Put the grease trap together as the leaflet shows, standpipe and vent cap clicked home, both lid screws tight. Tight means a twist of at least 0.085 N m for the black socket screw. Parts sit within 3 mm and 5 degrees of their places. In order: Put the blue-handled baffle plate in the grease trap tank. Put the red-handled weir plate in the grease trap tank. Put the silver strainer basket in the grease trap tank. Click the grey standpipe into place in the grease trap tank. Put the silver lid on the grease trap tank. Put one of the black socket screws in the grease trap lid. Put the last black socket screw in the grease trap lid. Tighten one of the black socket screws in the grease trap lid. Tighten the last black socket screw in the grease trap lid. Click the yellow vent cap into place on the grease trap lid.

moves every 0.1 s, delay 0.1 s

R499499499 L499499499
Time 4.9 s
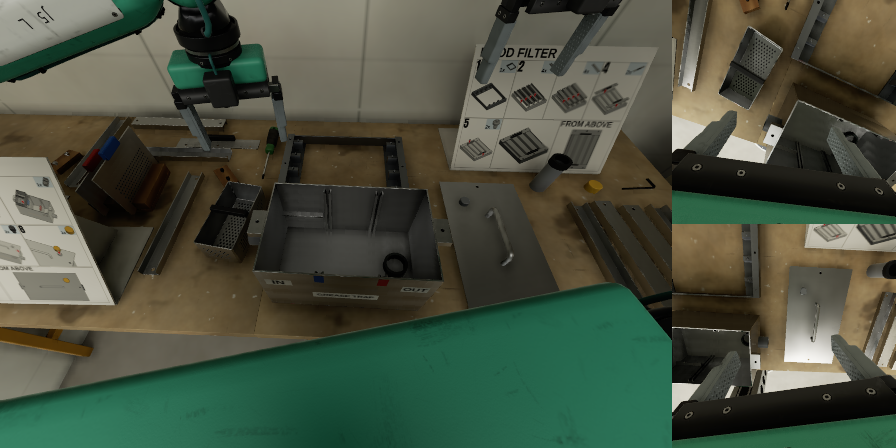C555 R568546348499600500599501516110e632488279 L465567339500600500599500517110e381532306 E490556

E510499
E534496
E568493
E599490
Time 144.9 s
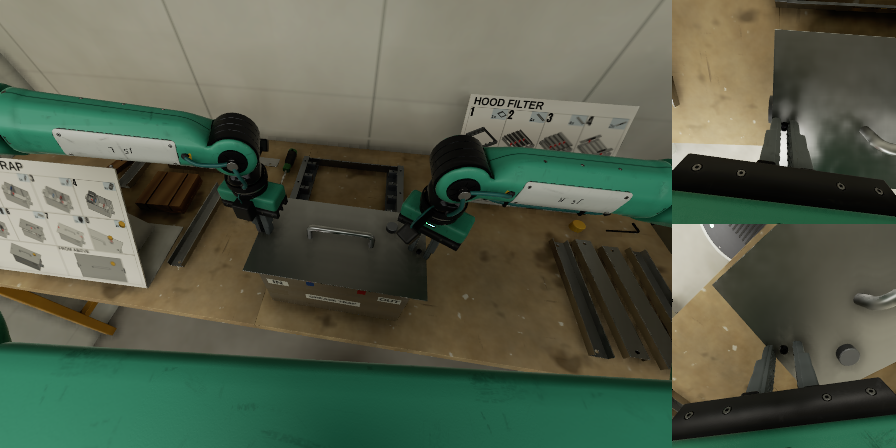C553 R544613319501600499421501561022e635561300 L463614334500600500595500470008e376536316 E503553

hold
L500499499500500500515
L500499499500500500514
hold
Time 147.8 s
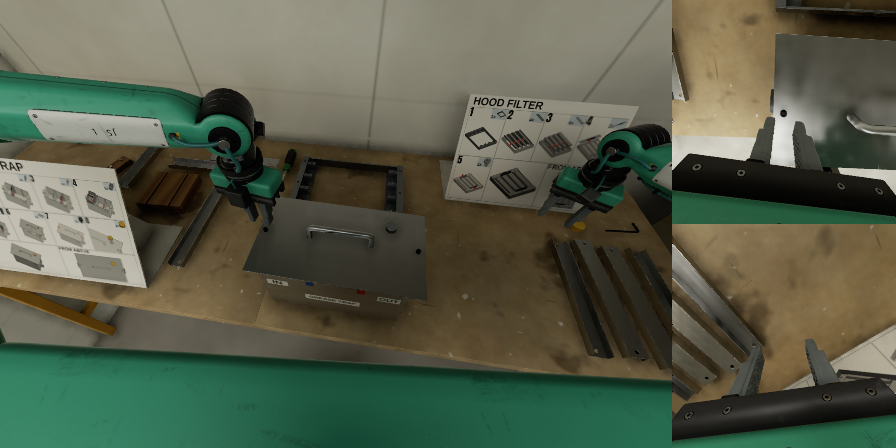C553 R645630351499600500421500561053e658560260 L463605334500600499595500470022e374532315 E503553

R558516520
R551515519
R542514516500501499503
R527513511
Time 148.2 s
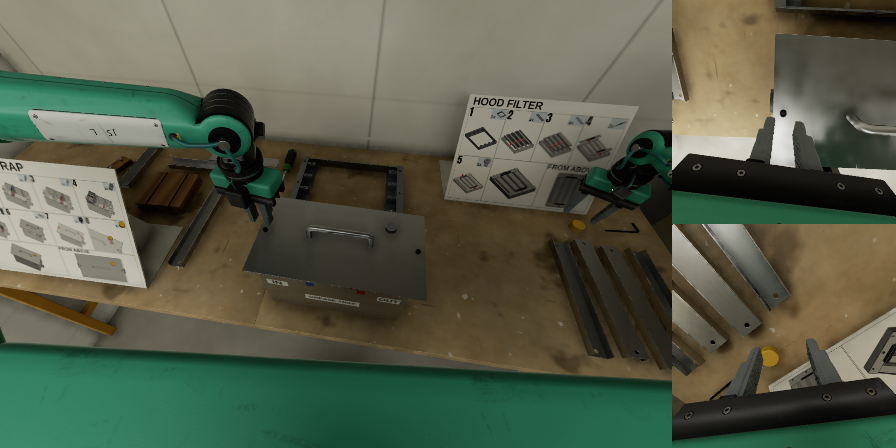C553 R668636358498600500421499561053e655563267 L463605334499600499595500470022e374532315 E503553

R514511506501500499500
R504506503
hold
hold
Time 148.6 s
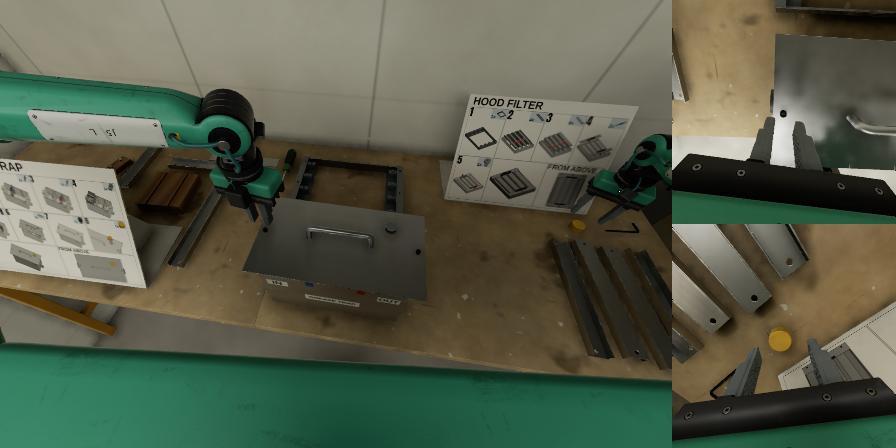C553 R677642361499600501421499561056e653565272 L463605334500600499595500470022e374532315 E503553

hold
hold
hold
R498498500 L498500499
R497498500
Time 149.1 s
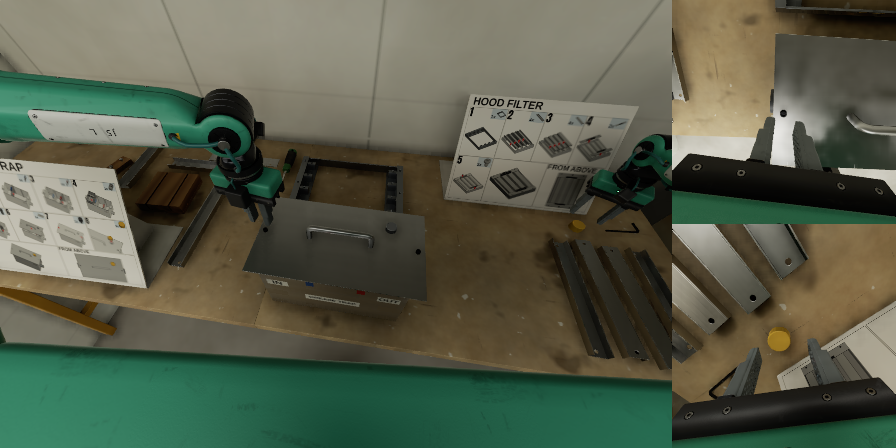C553 R676642361499600501421499561056e652566273 L463605334500600499595500470022e374532315 E503553

L498500499
R498498499
hold
hold
R502507498
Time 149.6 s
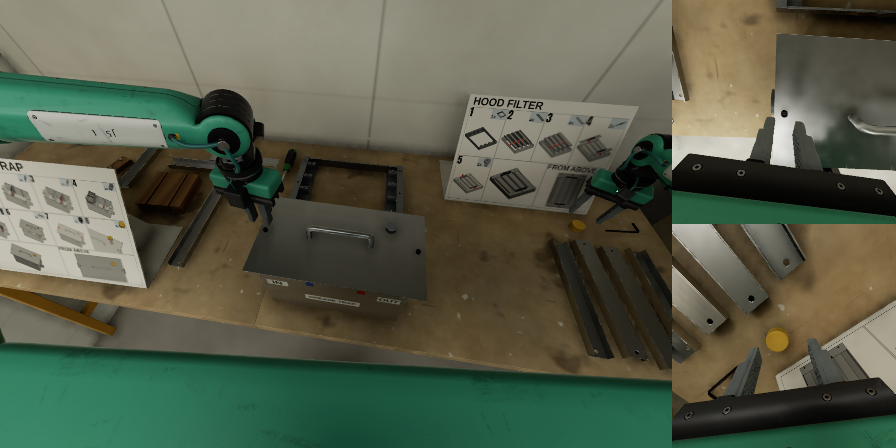C553 R676641361499600501421499561056e652565273 L463605334500600499595500470022e374532315 E503553

R505516497499500499500
R505521498
R503521498
R501517498
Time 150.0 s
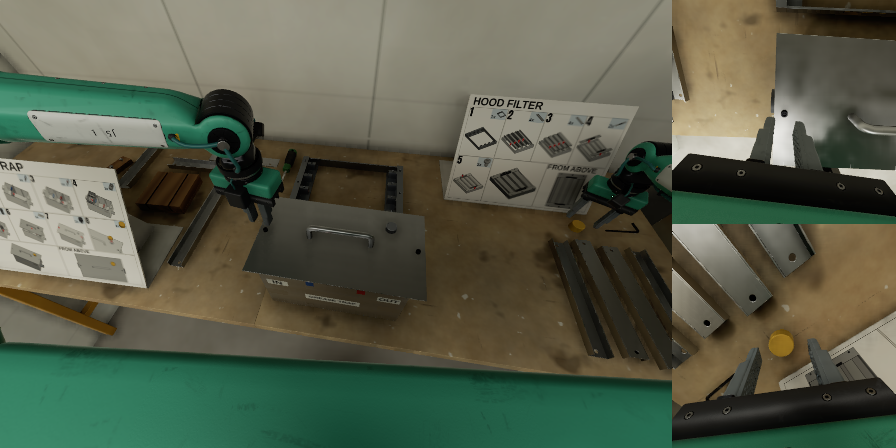C553 R678648361500600500421500561056e651568275 L463605334500600499595500470022e374532315 E503553

R499512498
R499505499
hold
R499499499
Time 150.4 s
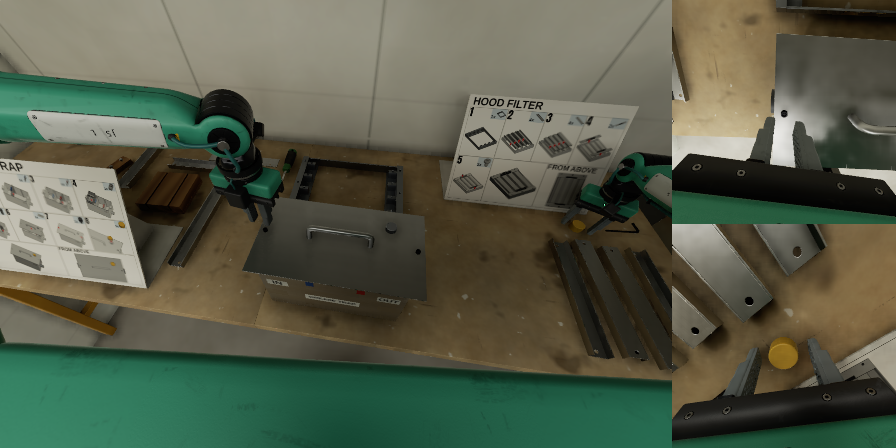C553 R678654360500600500421500561056e650571276 L463605334500600499595500470022e374532315 E503553

R499499499500500500460
R499498499500500500460
R499498499500500500460
R499498498500500499467
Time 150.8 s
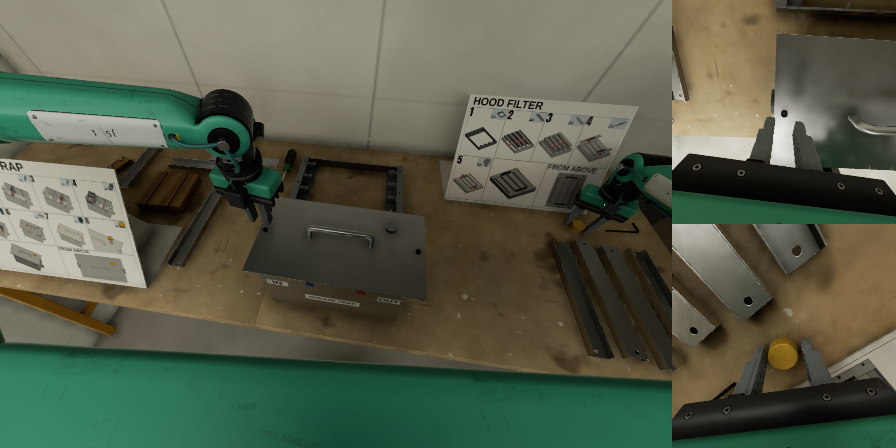C553 R678654361500600500421500561033e650571276 L463605334500600499595500470022e374532314 E503553

hold
R499498499
hold
hold
hold
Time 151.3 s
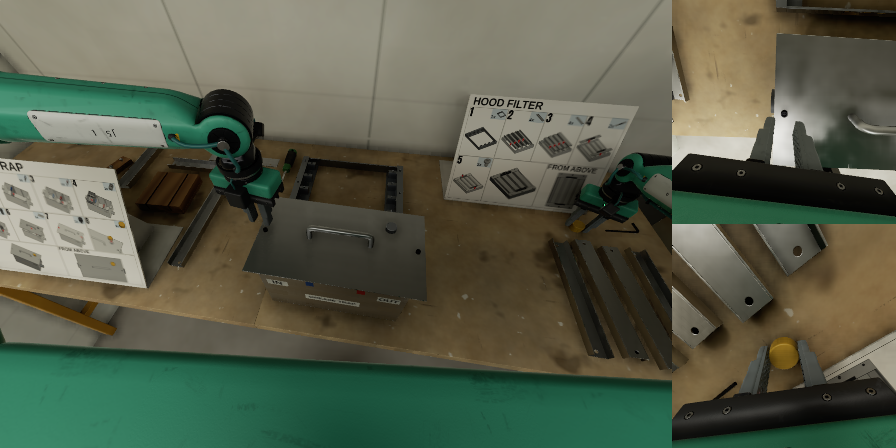C553 R678654360501600500421501561033e650571276 L463605334500600499595500470022e374532314 E503553

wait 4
R500498498
hold
hold
hold
R499485499
